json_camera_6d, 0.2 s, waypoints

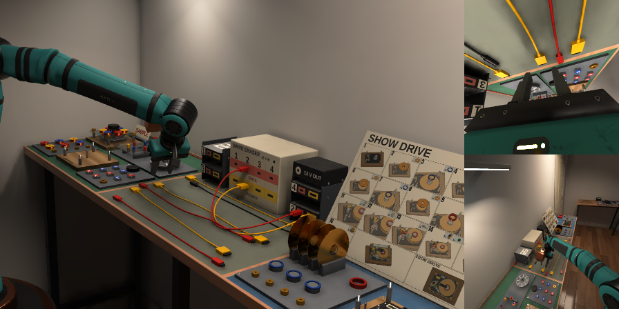R -209 46 1746, -30 65 70, -88 10 -47, 40. Camera 576, 3 -96 -27
{"arm": {"position": [-0.209, 0.046, 1.746], "rotation": [0.376, 0.752, -0.541, -0.878, 0.103, -0.467], "gripper": 0.040}}

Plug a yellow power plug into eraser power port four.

{"arm": {"position": [-0.211, 0.047, 1.747], "rotation": [0.382, 0.753, -0.535, -0.874, 0.106, -0.475], "gripper": 0.040}}
